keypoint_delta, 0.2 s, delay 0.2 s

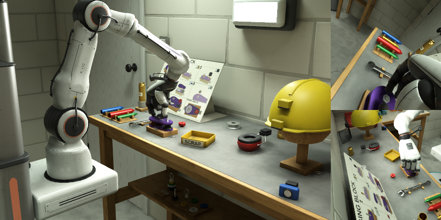R -40 476 1619, -1 100 -2, -52 1 85, 13, tips 24 42 154, 25 90 156, 9 62 105, -14 57 93, -30 55 85. Base. Camera 533, 0 26 96, 100 1 0

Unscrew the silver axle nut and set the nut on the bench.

R499499496482501494523501512t500500500i499501500m499500500r500500501l501500500 B500500500
